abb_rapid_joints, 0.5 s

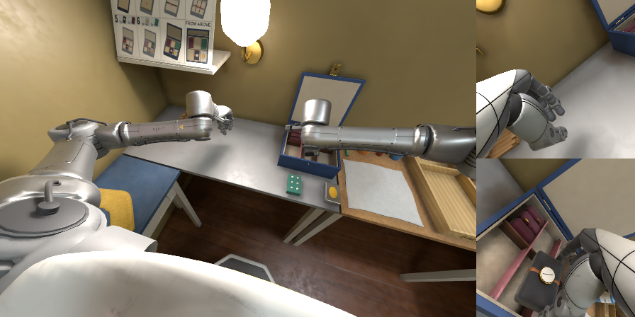R joints 78 45 -89 109 46 -92 84, 664 -162 117, -9 -38 -92, 99 -9 -6, 56, tips 10 1 134, 17 98 136, 7 48 68, -11 47 60. L joints 45 61 -55 125 31 -72 67, 633 223 133, 10 -2 -99, -99 12 -10, 17, tips 16 -34 134, 26 -67 136, 7 -67 135, -11 -43 71. Torso joints 691. Base. Camera 129 22 603, 60 17 -78, 28 -96 0
T_ROB_R: MoveAbsJ [77.8,44.6,-88.7,109.4,45.5,-91.9,83.6], vmax, fine, tool0;
T_ROB_R: g_MoveTo 56.2;
T_ROB_R: Set_thumb [10.4,0.7,133.9];
T_ROB_R: Set_index [16.6,98.1,135.6];
T_ROB_R: Set_middle [6.6,48.3,68.0];
T_ROB_R: Set_ring [-11.3,46.6,60.2];
T_ROB_L: MoveAbsJ [44.5,60.5,-54.6,124.7,31.2,-72.2,67.3], vmax, fine, tool0;
T_ROB_L: g_MoveTo 17.2;
T_ROB_L: Set_thumb [15.8,-33.7,134.1];
T_ROB_L: Set_index [25.8,-67.3,135.8];
T_ROB_L: Set_middle [6.6,-67.0,134.8];
T_ROB_L: Set_ring [-10.7,-43.1,71.3];
Set_torso [690.7];
Set_base [0.0,0.0,0.0];

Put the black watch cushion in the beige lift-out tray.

T_ROB_R: MoveAbsJ [76.4,43.3,-91.3,107.4,42.9,-89.4,84.9], vmax, fine, tool0;
T_ROB_R: g_MoveTo 41.0;
T_ROB_R: Set_thumb [12.4,34.3,131.9];
T_ROB_R: Set_index [18.4,65.4,132.7];
T_ROB_R: Set_middle [6.6,47.6,68.5];
T_ROB_R: Set_ring [-11.3,45.8,60.7];
T_ROB_L: MoveAbsJ [44.4,60.5,-54.6,124.7,31.1,-72.1,67.4], vmax, fine, tool0;
T_ROB_L: g_MoveTo 17.4;
T_ROB_L: Set_thumb [15.8,-33.1,134.1];
T_ROB_L: Set_ring [-10.7,-43.1,71.4];
Set_torso [691.7];
